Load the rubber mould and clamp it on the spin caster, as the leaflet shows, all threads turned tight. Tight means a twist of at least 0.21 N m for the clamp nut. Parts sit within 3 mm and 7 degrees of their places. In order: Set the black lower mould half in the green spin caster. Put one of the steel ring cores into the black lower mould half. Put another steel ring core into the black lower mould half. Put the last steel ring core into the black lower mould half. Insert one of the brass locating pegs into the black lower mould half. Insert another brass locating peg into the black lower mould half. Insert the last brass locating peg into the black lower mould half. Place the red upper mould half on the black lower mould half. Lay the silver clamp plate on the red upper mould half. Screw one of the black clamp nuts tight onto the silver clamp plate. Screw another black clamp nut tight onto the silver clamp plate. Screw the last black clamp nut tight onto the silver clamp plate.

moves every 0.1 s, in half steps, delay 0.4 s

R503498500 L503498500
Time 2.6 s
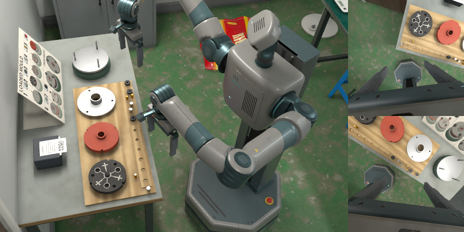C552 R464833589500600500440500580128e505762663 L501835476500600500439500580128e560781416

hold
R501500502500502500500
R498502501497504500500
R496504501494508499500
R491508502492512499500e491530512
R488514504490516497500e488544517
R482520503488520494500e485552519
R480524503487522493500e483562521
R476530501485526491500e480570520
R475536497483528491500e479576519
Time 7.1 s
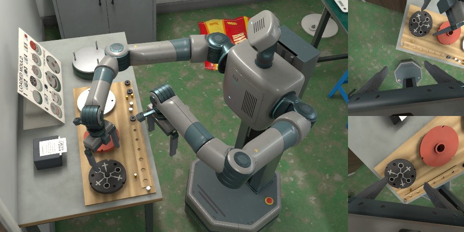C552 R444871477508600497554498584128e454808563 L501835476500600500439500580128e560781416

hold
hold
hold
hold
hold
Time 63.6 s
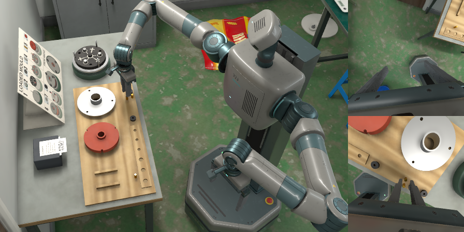C552 R456892586500600500444500583026e486814664 L559835421500600500439500580128e631793384

R504524499
R503534498
R502538499
R502530499
R503520500
hold
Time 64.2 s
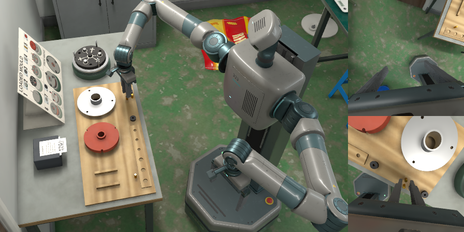C552 R456895585500600500444500583026e486814664 L559835421500600500439500580128e631793384

hold
hold
R503498500500500500474
hold
hold
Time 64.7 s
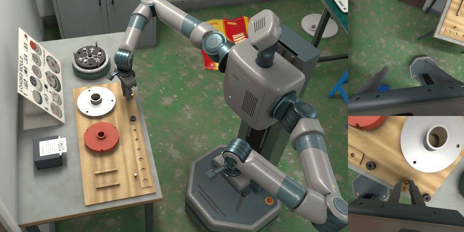C552 R456900585500600500444500583026e486815663 L559835421500600500439500580128e631793384

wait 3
R500474500
R500450500
R500414500500510500500
R501390502500522500500
R496372505500532500500
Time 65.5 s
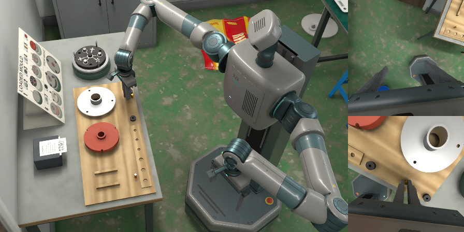C552 R456899585500600500444500583010e486815664 L559835421500600500439500580128e631793384

R486366511500538500500
R463378524500542500500
R438398538502542499500
R417430549502542499500
R406458555502540499500
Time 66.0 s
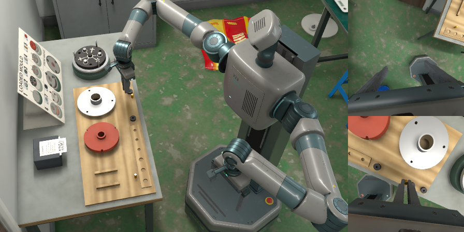C552 R455881586500600500454500589010e487812665 L559835421500600500439500580128e631793384

R415480550501534502500
R432492540501524502500
R458496525502514503500
hold
hold
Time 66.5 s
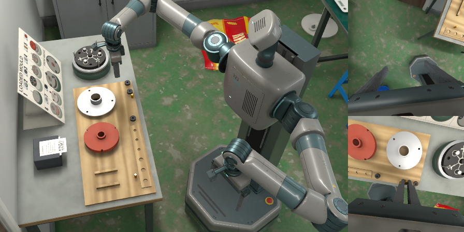C552 R441865593501600500481501598010e486811664 L559835421500600500439500580128e631793384

hold
R503498500
R503498500498500501500
hold
hold
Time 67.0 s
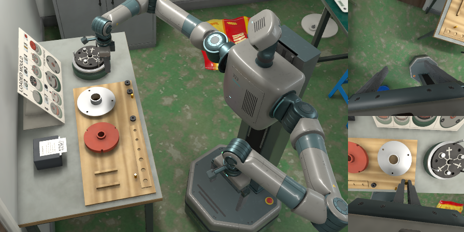C552 R434864598500600501489499599010e486811664 L559835421500600500439500580128e631793384

hold
B498496500
B492485500
B485472500
B481464501
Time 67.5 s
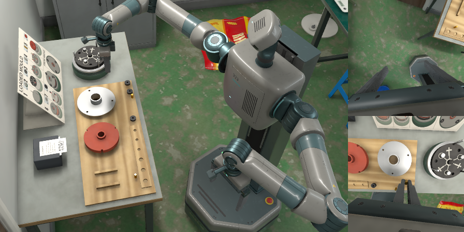C552 R434865598500600500489500599010e486811664 L559835421500600500439500580128e631793384

B482465500
B487474500
hold
hold
R506492485503500500500
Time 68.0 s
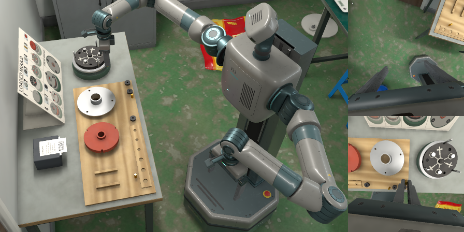C552 R431865616500600499489501599010e484811679 L556834439500600499440501580128e628793399

hold
hold
hold
hold
hold
